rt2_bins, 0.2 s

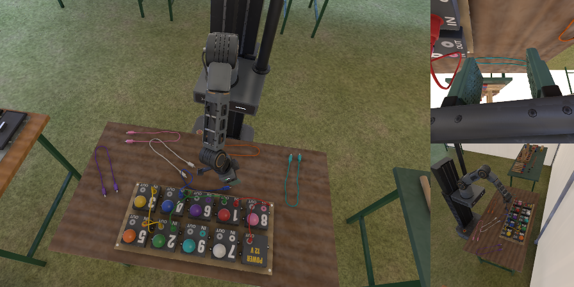R 499 166 130, -19 42 -88, -89 -46 -2, 56. Base. Camera 952 184 1058, -52 -12 -84, -27 96 3

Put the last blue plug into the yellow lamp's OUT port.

0 128 128 115 132 135 128 100 128 128 128
